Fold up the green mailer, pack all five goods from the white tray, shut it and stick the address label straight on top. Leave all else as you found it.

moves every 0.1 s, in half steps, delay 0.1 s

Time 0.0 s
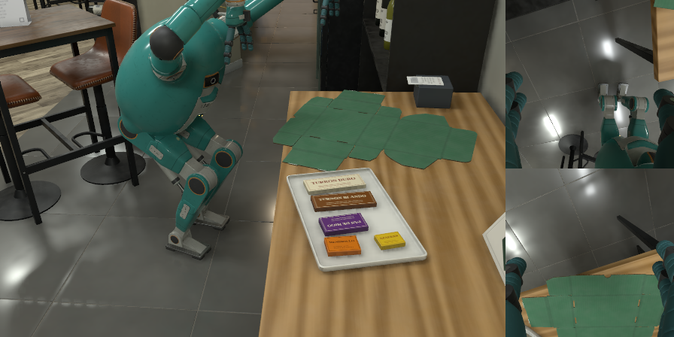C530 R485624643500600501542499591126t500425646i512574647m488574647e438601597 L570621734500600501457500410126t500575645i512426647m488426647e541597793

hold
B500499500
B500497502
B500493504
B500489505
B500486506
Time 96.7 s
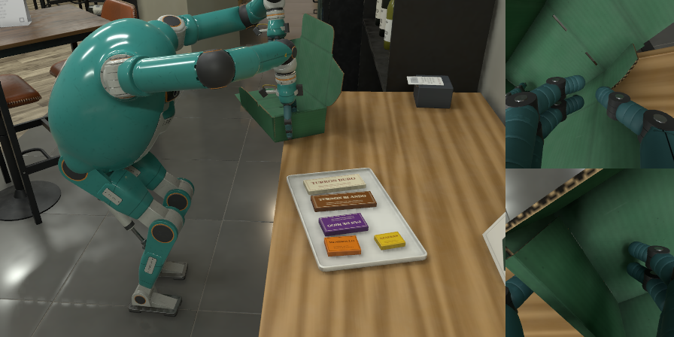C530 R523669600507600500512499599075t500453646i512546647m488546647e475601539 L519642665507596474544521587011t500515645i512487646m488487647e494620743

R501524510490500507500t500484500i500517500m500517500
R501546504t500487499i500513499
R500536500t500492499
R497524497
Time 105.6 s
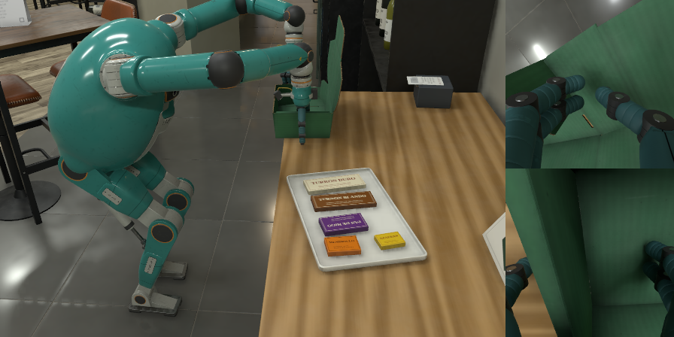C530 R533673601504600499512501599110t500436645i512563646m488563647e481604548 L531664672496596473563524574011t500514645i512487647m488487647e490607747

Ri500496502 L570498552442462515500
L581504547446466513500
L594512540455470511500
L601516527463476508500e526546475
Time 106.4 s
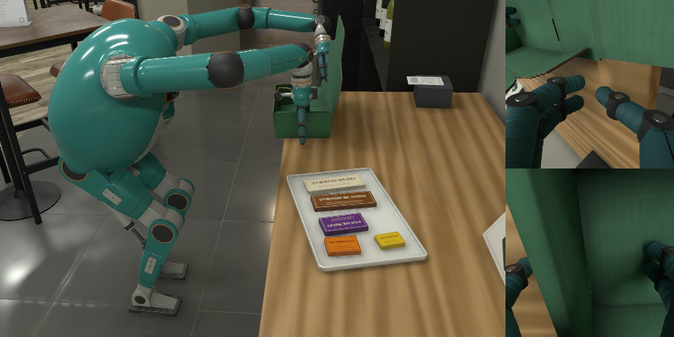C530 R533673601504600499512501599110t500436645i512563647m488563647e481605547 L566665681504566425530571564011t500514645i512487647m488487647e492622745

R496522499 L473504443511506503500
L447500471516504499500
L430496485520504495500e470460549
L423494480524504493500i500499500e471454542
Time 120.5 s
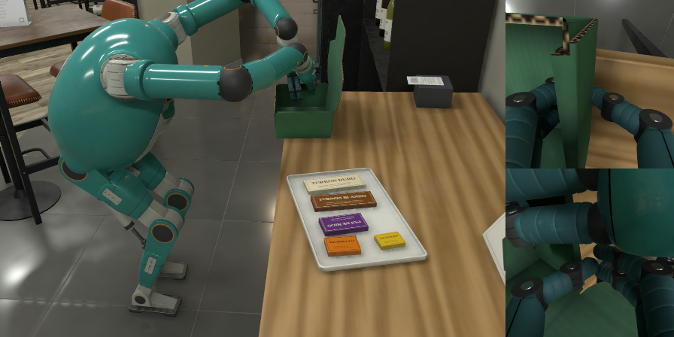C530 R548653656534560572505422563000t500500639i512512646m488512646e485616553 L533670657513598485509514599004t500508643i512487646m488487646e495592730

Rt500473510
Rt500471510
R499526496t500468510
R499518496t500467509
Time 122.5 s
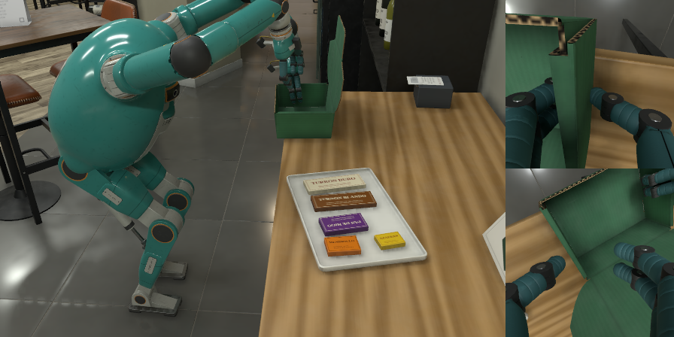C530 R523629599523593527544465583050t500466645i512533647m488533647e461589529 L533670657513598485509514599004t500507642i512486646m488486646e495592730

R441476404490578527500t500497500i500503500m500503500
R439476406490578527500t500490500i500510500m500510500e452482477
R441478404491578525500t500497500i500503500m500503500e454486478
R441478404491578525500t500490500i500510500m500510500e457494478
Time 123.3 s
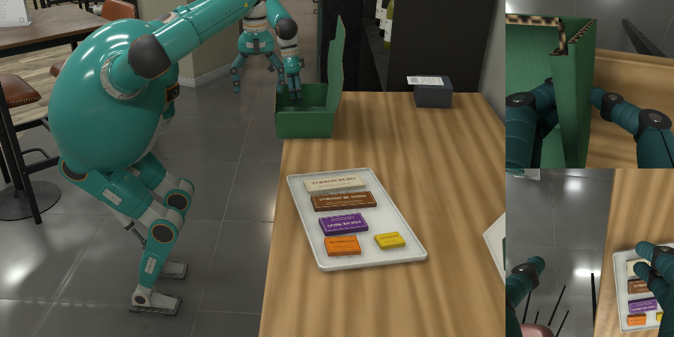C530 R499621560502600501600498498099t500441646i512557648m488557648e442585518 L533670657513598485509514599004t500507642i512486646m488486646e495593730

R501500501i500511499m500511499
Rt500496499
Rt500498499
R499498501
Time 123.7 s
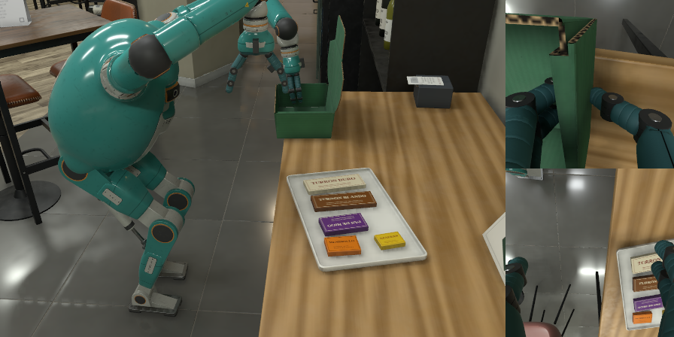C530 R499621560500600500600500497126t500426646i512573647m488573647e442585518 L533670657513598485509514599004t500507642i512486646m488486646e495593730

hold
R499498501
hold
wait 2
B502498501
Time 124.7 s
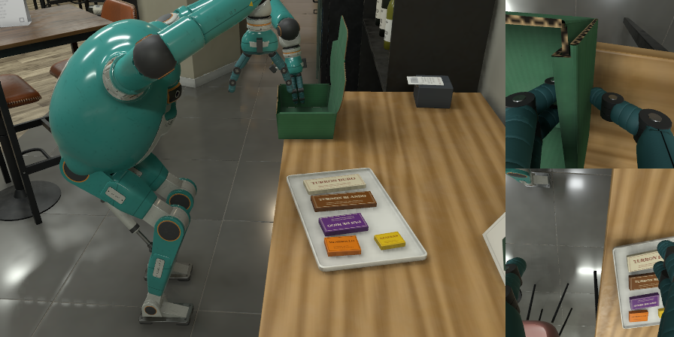C530 R503620557500600500600500499126t500425645i512574646m488574646e445585516 L535670655513598485508514599004t500507642i512486646m488486646e496593728

B525471513
B528468515
B530466516
B531465517
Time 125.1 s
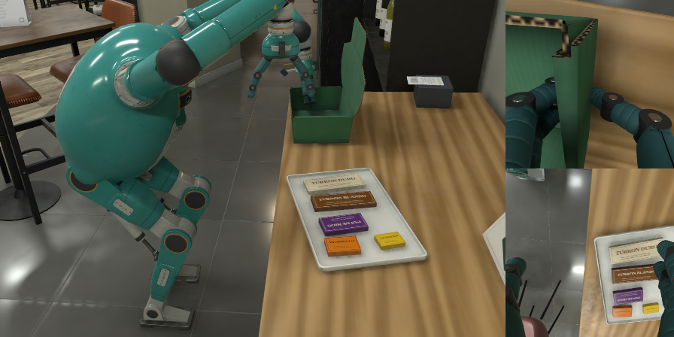C530 R516620548500600500600500503126t500425645i512574646m488574646e459585505 L544670646514598486504514599004t500507642i512487646m488486646e502593719

R500500500 B531465516
B530466516
B528468515
B526470514
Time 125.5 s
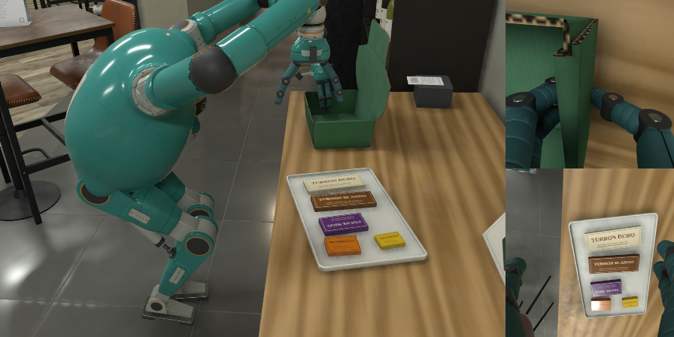C530 R532620537500600500600500508126t500425645i512574646m488574646e478585492 L556670637514598487499514599004t500507642i512487646m488486646e510593708

B523474512
B519479510
B514484508
B509490505
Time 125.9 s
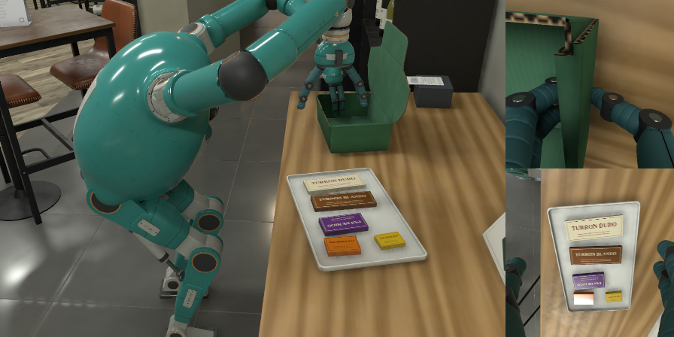C530 R544620531500600500599500511126t500425645i512574646m488574646e492585483 L564670631515598487495514599004t500507642i512487646m488486646e516593700

B504496502
hold
hold
hold
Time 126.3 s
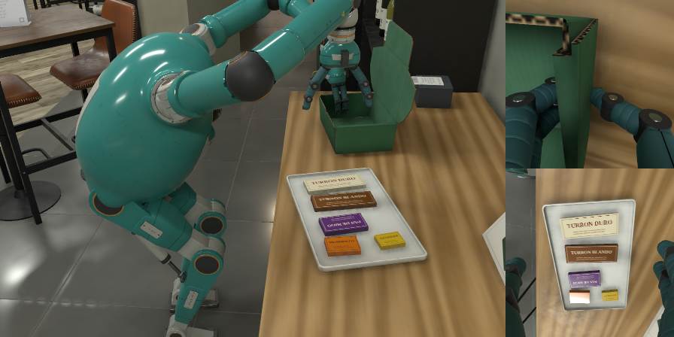C530 R546620530500600500599500512126t500425645i512574646m488574646e496585481 L565670631515598487495514599004t500507642i512486646m488486646e518593698

hold
R496512490500482500500t500502500i500497500m500498500 L500502500t500488494i500511496m500514494
R490524479500462500500t500505501i500496501m500496501 L500502500t500495498i500504499m500506498
R488532473500454500500t500503500i500497500m500497500 Lt500501500i500499500m500499500
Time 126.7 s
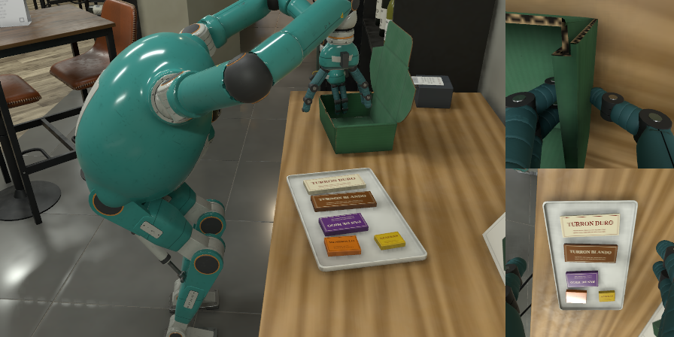C530 R545622529500600500598500521126t500426645i512573647m488573647e495586480 L565670631515598487495514599004t500507642i512486646m488486646e517593698

R489532474500454500500t500505502i500497501m500497501 Lt500502500i500498500m500498500
R489530474500454503500t500512503i500491502m500491502 Lt500503500i500497500m500497500
R489528474500454503500t500503500i500496500m500496500 L500494500t500504500i500496500m500496500
R489530474500456500500t500500498i500498499m500498499 L499450499t500510501i500494500m500495500
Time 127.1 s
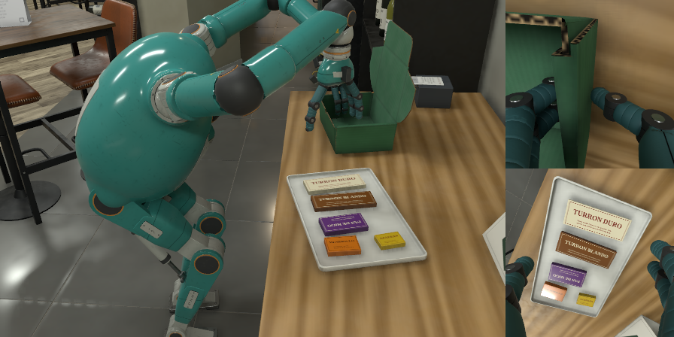C530 R543629523500600500585500553113t500435648i512566648m488567648e491590475 L565670631515598487495514599010t500510643i512483646m488483647e518593698

R489530474500456500500t500496499i500502499m500502499 L497404500500504500500t500509502i500496500m500497500
R488530473500454500500t500508501i500494501m500494501 L498398510503520500500t500511502i500494500m500494500e479464507
R488530476500454500500t500503499i500497499m500497499 L501420524506538500500i500497500m500496500e480474511
R489530474501454501500t500503499 L506442541510558499500t500511501i500491500m500491500e483490517
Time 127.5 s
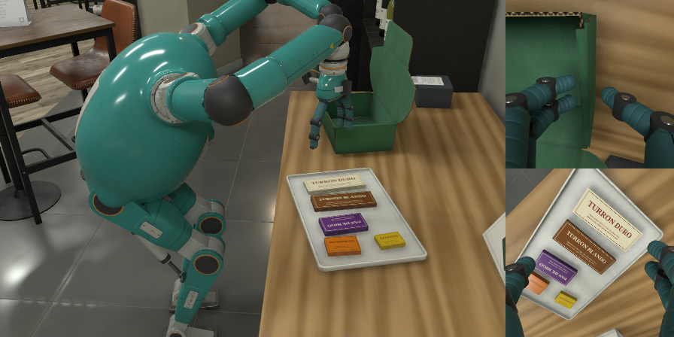C530 R540635517500600500562500578109t500437647i512563648m488564648e485593471 L565653632514598487505512599027t500521645i512478646m488478647e514587699

R489530474500454503500t500500499i500498499m500498499 L511458551511574497500t500505501i500496501m500496500e486500520
R489530474500456500500i500501500m500501500 L512466555513580496500t500511500i500489500m500490500
R489528474500456500500t500504501i500495501m500495501 L510468557514582497500t500504500i500496500m500496500
R489528474500454500500t500501500i500497500m500497500 L510466557514582497500t500511500i500490500m500489500
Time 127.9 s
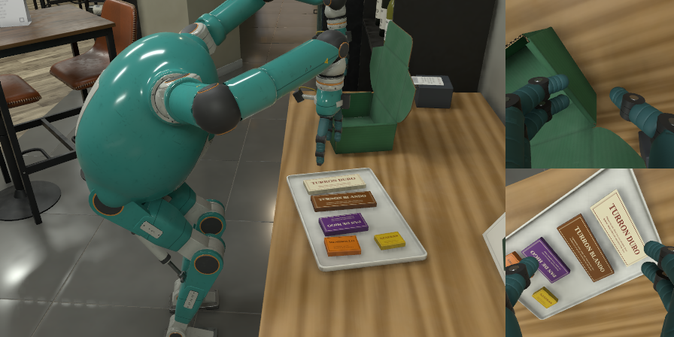C530 R538642512500600500533500595106t500438646i512562647m488562647e480596468 L567643643510599488556504583045t500531646i512469647m488470647e511586703

R489530474500454500500t500502500i500498500m500498500 L510466557513582496500t500503500i500497500m500496500e491500511
R488530476500454500500t500510501i500493501m500493501 L510468557513582496500t500511500i500490500m500490500e490496510
R488528476500458500500t500502499i500497499m500497499 L511468551513578496500t500512500i500488500m500488500e493498507
R493518484499474501500t500501499i500498499 L507480533509548497500e497498503
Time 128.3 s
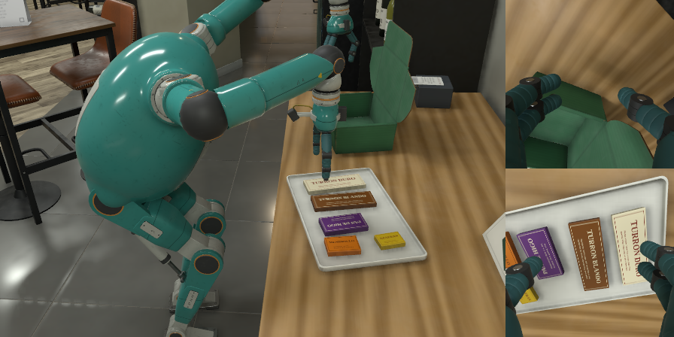C530 R535648507500600500499500600094t500445647i512556647m488556647e474598466 L569636655507599492593496536062t500540646i512462647m488461647e509587706

Rt500503500i500496500m500496500 L503494511504518499500
R500500500500498500500t500499500i500501500m500501500
Rm500501500
Rt500498499 Li500499500
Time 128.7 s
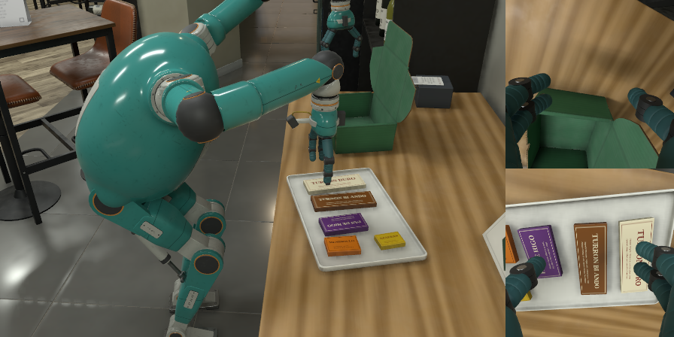C530 R535649505500600500491500600092t500445646i512554647m488554647e472598465 L570634658507600494597495522078t500548646i512453647m488453647e508587707

hold
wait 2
L497500500
hold
hold
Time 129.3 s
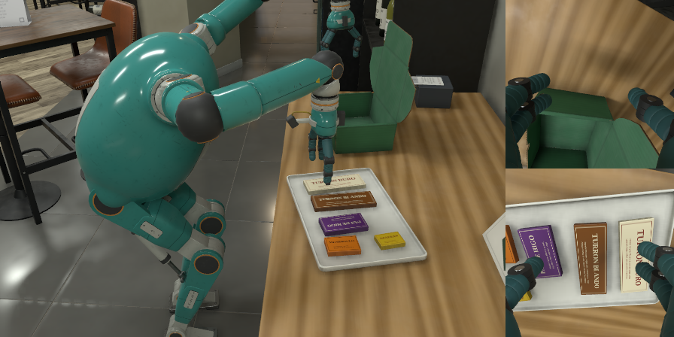C530 R535649505500600500491500600094t500444645i512555647m488555647e472598465 L570634658507600494597494522079t500548646i512453647m488453647e508587707

hold
R521524502t500505500i500495500m500495500
R541550502t500506500i500491500m500491500
R549560502i500490500m500490500
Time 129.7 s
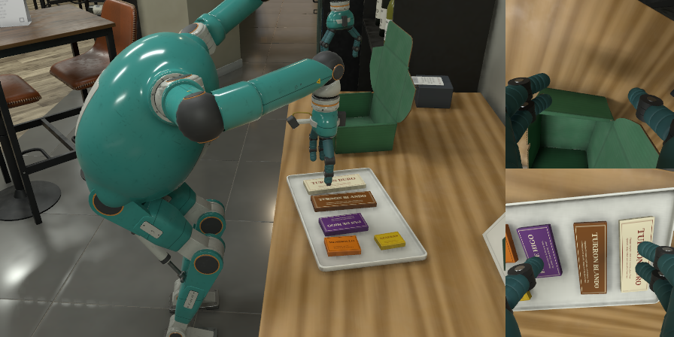C530 R536651505500600500491500600093t500444645i512555647m488555647e474598466 L570634658507600494597494522079t500548646i512453647m488453647e508587707

R548558504t500507500i500493500m500492500
R542556503t500508500i500495500m500495500
R535556502t500508500i500495500m500495500e535504513
R521552502t500496500i500499500m500499500e522502509
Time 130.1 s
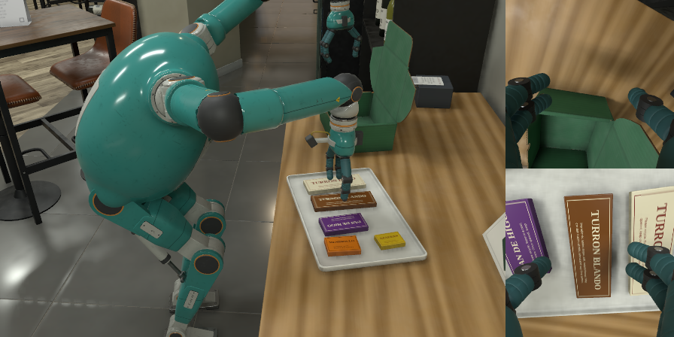C530 R547664506500600500491500600074t500453645i512545647m488544647e483600468 L570634658507600494597494522079t500548646i512453647m488453647e508587707

R507544502t500502500i500494500m500493500
R499528501t500503500i500498500m500498500
Rt500509500i500495500m500495500
Rt500517498i500488499m500489499
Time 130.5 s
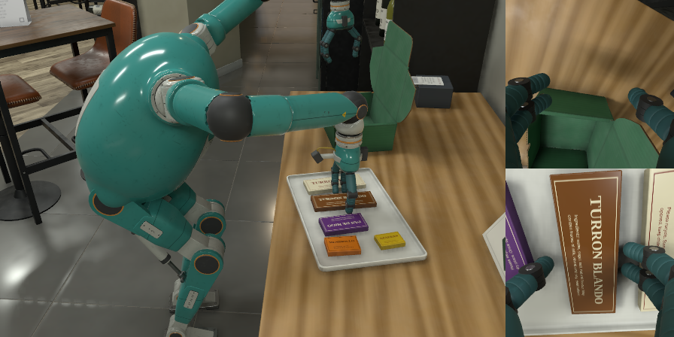C530 R549673507500600501491499600067t500456645i512540647m488540646e486601469 L570634658507600494597494522079t500548646i512453647m488453647e508587707

Rt500516498i500487499m500487499
Rt500520495i500481497m500482497
Rt500521494i500482496m500481496
Rm500482496
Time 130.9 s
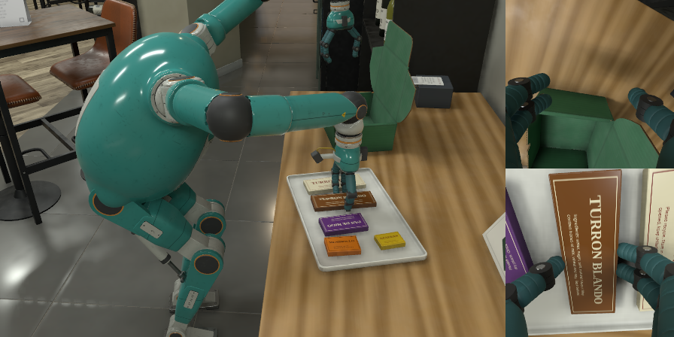C530 R549673507500600501491499600049t500467645i512533646m488533646e486601469 L570634658507600494597494522079t500548646i512453647m488453647e508587707

Rt500523494i500480496m500480496
R500498497
R500490497
R500460500
R500434503
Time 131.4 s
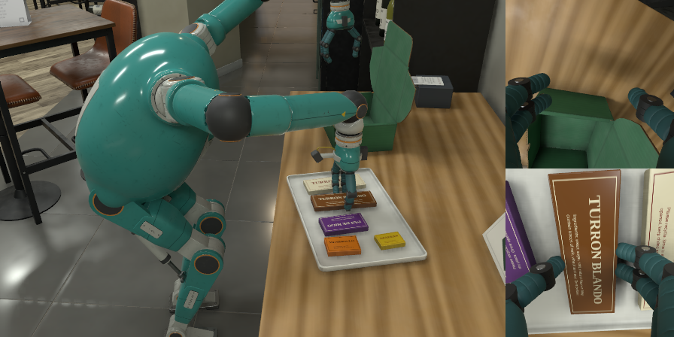C530 R549671506500600500491500600049t500466645i512533646m488533646e486601469 L570634658507600494597494522079t500548646i512453647m488453647e508587707

R500450503
R500482500
hold
hold
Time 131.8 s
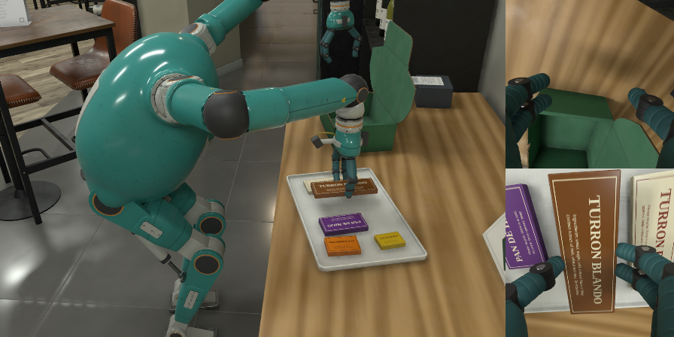C530 R549663506500600500491500600049t500466645i512533646m488533646e485599469 L570634658507600494597494522079t500548646i512453647m488453647e508587707

R517452526500528500500
R533412549500558500500
R544428566499578499500e562474541
R551470573499588499500e569478548
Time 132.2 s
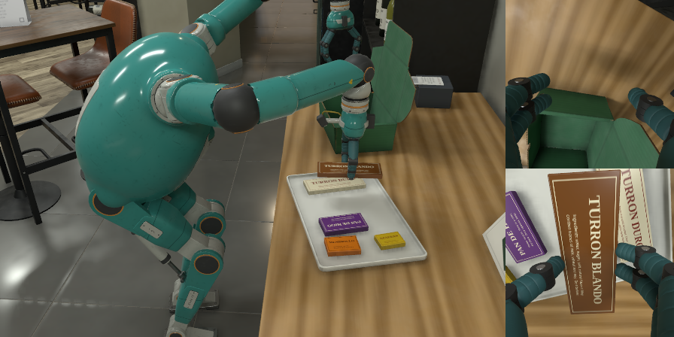C530 R554652513500600500519500598049t500466645i512532646m488532646e489597472 L570634658507600494597494522079t500548646i512453647m488453647e508587707

R554490576499594499500e571484553
R554492576501596499500e566484556
R554492576500596497500e561484560
R553492577500594497500e560486565
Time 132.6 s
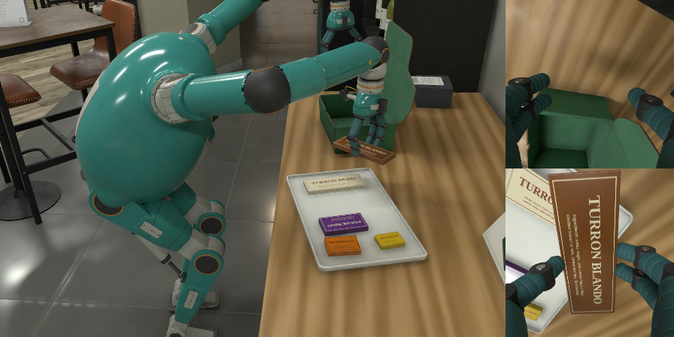C530 R565649529500600500578500563049t500466645i512532646m488532646e504593483 L570634658507600494597494522079t500548646i512453647m488453647e508587707

R547492580500586497500e554486567
R540494587500574497500
R521496605500544497500
R504496622501516499500
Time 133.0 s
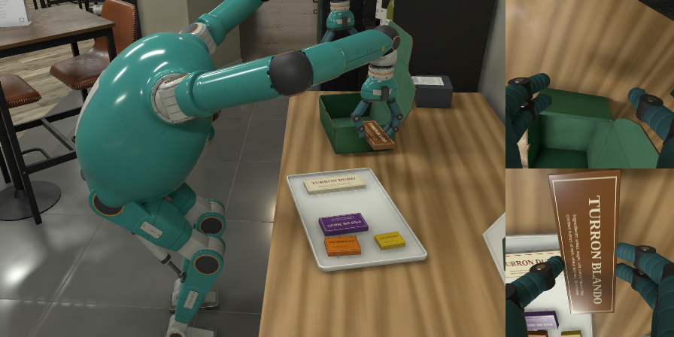C530 R575648547500600500600500509049t500466645i512532646m488532646e516590498 L570634658507600494597494522079t500548646i512453647m488453647e508587707

R494496629e538492580
R494498629e531486587
R494498629
R494502626
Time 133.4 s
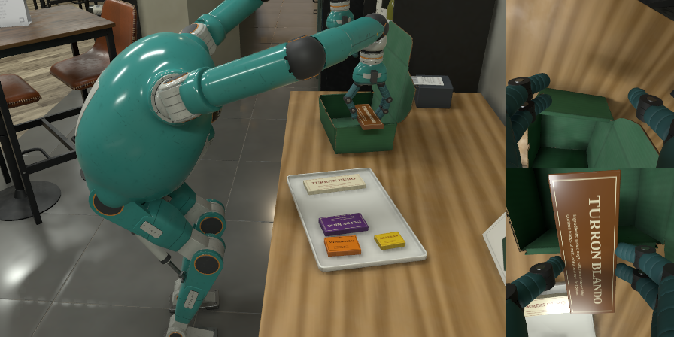C530 R574647575500600500600500506049t500466645i512532646m488532646e525588516 L570634658507600494597494522079t500548646i512453647m488453647e508587707

R494522620
R494548606e518522582
R496584565500500497500e519534554
R498608527e518550519
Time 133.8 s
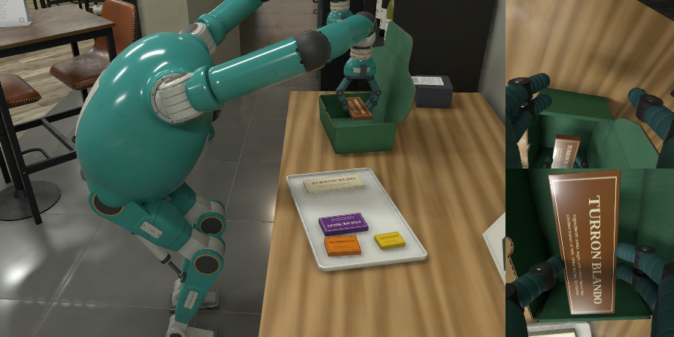C530 R572655599500600500600500506049t500466645i512532646m488532646e530591536 L570634658507600494597494522079t500548646i512453647m488453647e508587707

R500598506e513544502
R500566500
R500530500
hold
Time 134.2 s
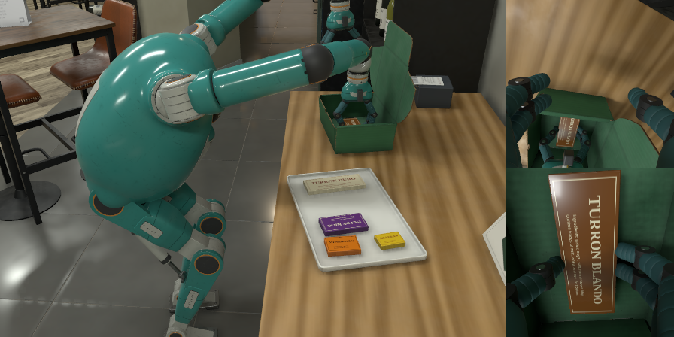C530 R572673601500600500600500506049t500466645i512532646m488532646e533600539 L570634658507600494597494522079t500548646i512453647m488453647e508587707

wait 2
Rt500512497i500491498m500490498
Rt500501500i500499500m500499500
Rt500499500i500501500m500501500
Rt500498500i500503500m500503500
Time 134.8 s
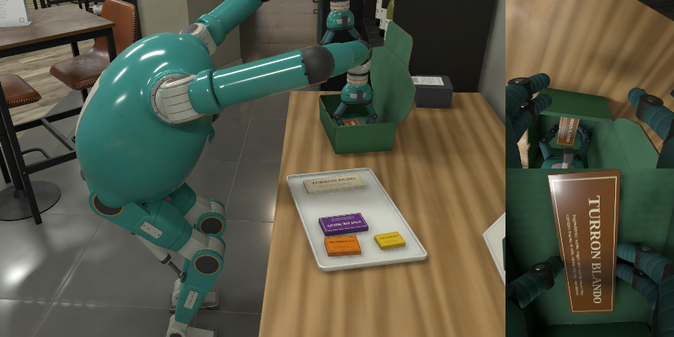C530 R572673601500600500600500506051t500465645i512533647m488533647e533600539 L570634658507600494597494522079t500548646i512453647m488453647e508587707

Rt500497500i500503500m500503500
hold
Rm500502500
Ri500502500
R500484500t500495500i500506500m500506500
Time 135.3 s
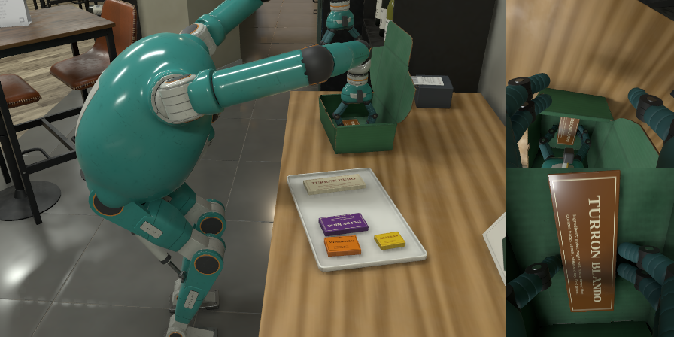C530 R572673601500600500600500506057t500462645i512536647m488536647e533600539 L570634658507600494597494522079t500548646i512453647m488453647e508587707

R499454499i500506500
R499422490
R500396475e483446483
R504400443t500498500i500502500m500502500
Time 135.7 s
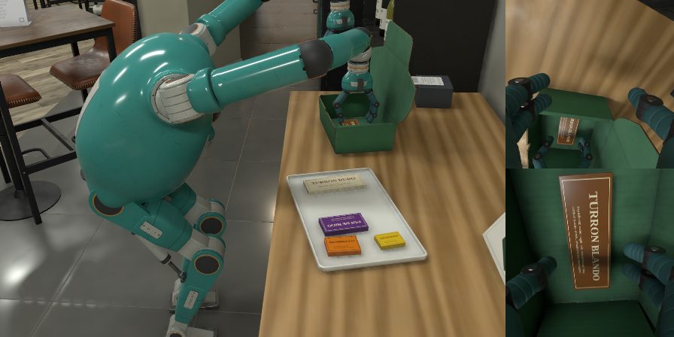C530 R572661599500600500600500506067t500457645i512542647m488542647e532596537 L570634658507600494597494522079t500548646i512453647m488453647e508587707

R506430405i500502500m500502500
R506466377500500503500t500496500i500504500m500504500
R506484363e471494398
R506494360t500495500i500504500m500505500e463496402
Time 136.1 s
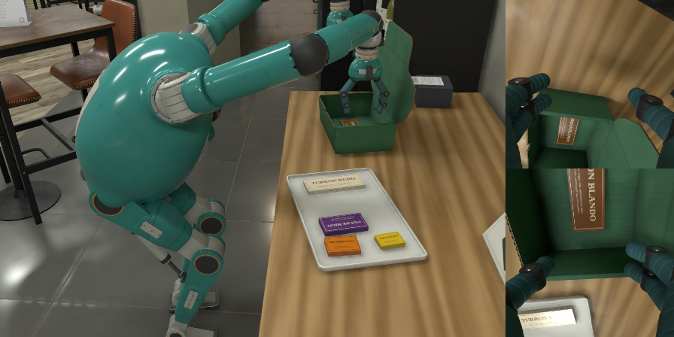C530 R573648578500600501600500507072t500455645i512544647m488544647e527589523 L570634658507600494597494522079t500548646i512453647m488453647e508587707

R506496360i500503500
R495500371499488501500t500496500i500504500m500504500
R473502395499466501500
R448504420499440501500t500497500i500504500m500503500
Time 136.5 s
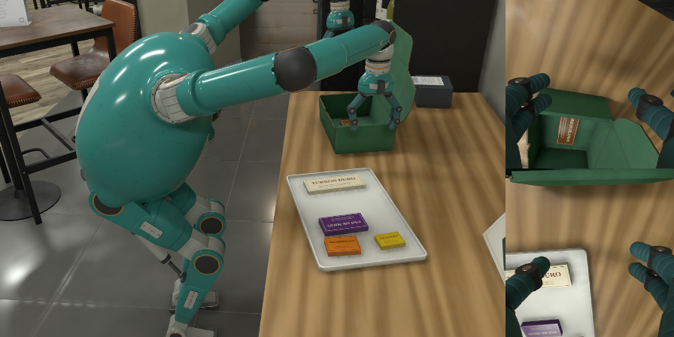C530 R573647549500600501599500513081t500450645i512548647m488549647e519590502 L570634658507600494597494522079t500548646i512453647m488453647e508587707

R429502441499420501500e443504430
R419504453500408503500t500497500i500503500m500503500e442504437
R416506456500404503500e437510438
R416506456500404503500t500497500i500503500m500503500e433510442
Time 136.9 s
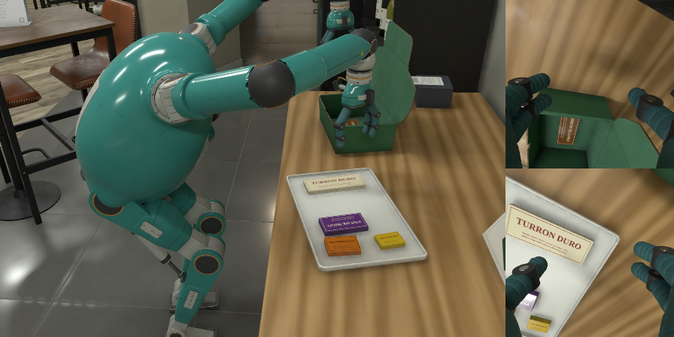C530 R557648537501600500574499568087t500447645i512552647m488551647e506591486 L570634658507600494597494522079t500548646i512453647m488453647e508587707

R414506458500402503500
R413504456500402503500t500497500i500503500m500503500
R413504456500404503500
R434504466500426503500
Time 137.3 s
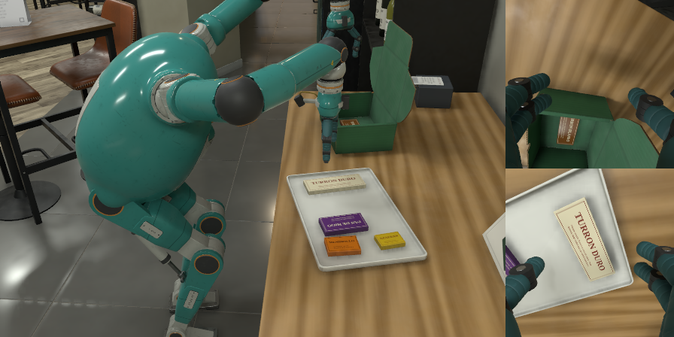C530 R539649527501600500510500599093t500444645i512555647m488554647e490594473 L570634658507600494597494522079t500548646i512453647m488453647e508587707

R469502485499462501500
R494502497
hold
hold
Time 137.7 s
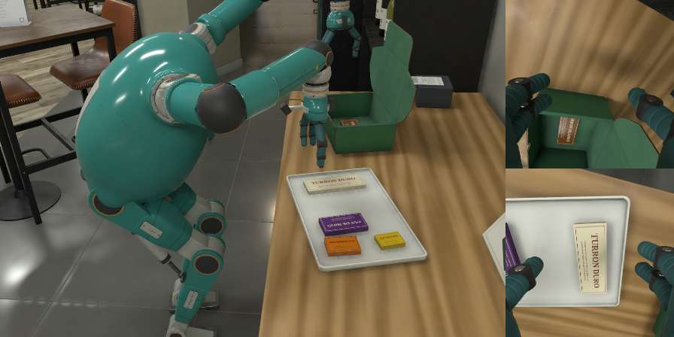C530 R532649524501600500484500599094t500443645i512555647m488555647e482596469 L570634658507600494597494522079t500548646i512453647m488453647e508587707

R527534505t500507500i500495500m500495500
R554568509t500511500i500491500m500491500
R566584511500498500500t500513500i500488500m500488500e556510524
R562580509t500500501i500499500m500499500e552508525
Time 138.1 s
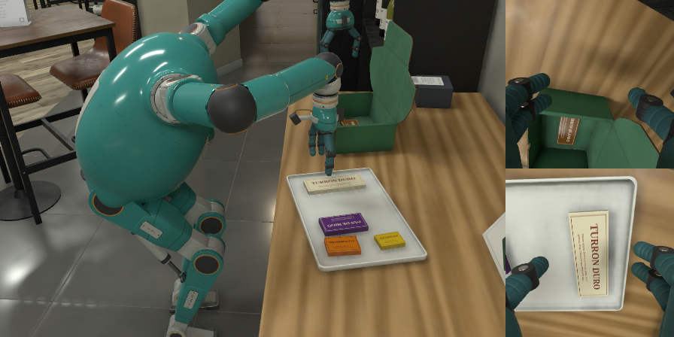C530 R539659525500600500485500599081t500451645i512549647m488549647e487597471 L570634658507600494597494522079t500548646i512453647m488453647e508587707

R538572505t500506500i500495500m500495500
R513560502t500499500i500496500m500496500
R500534500
R500510500t500501500
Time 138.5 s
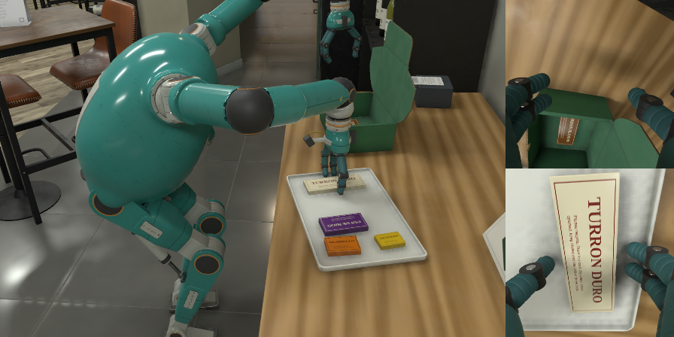C530 R546673527500600500484500599071t500455646i512543646m488543646e495600474 L570634658507600494597494522079t500548646i512453647m488453647e508587707

Rt500503500i500496500m500496500
Rt500511499i500490499m500490499
Rt500519497i500484498m500484498
Rt500524495i500479497m500479497
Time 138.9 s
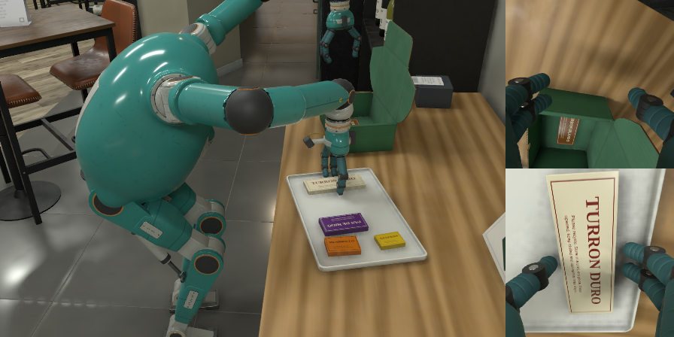C530 R546673527500600501484499599060t500461645i512539646m488538646e495600474 L570634658507600494597494522079t500548646i512453647m488453647e508587707

Rt500521495i500481497m500481497
Rt500522494i500480496m500479496
R500500497
R500492497t500523494i500481497
R499462499
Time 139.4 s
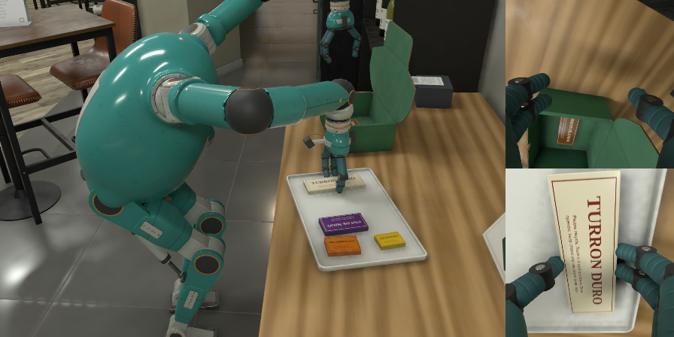C530 R546673527500600501484499599049t500466645i512532645m488532646e495600474 L570634658507600494597494522079t500548646i512453647m488453647e508587707

R499434501m500481496
R499448501
R500480500
hold
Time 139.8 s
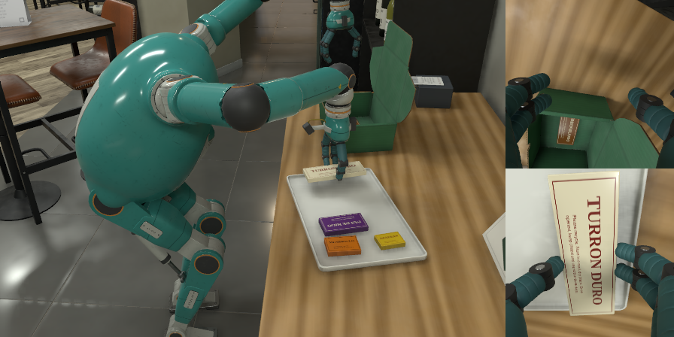C530 R546663527501600500484500599049t500466645i512532646m488532646e493598474 L570634658507600494597494522079t500548646i512453647m488453647e508587707

hold
R517450512500530500500
R536408523500562500500
R550426532500582500500e543470539
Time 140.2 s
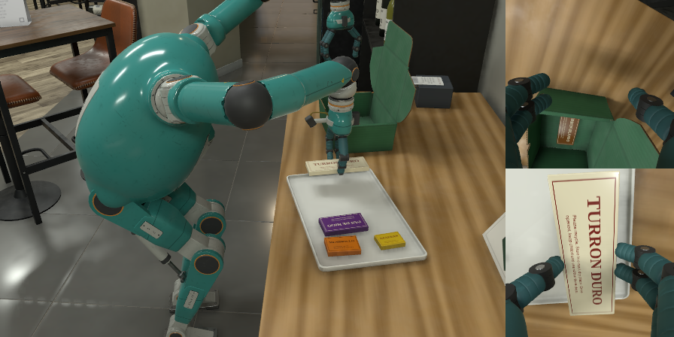C530 R549656528501600500499500600049t500466645i512532646m488532646e495597475 L570634658507600494597494522079t500548646i512453647m488453647e508587707

R555472533500590500500e547478543
R557490533499594499500e549486545
R557492533499594499500e546492545
R557492533500594497500e546492547
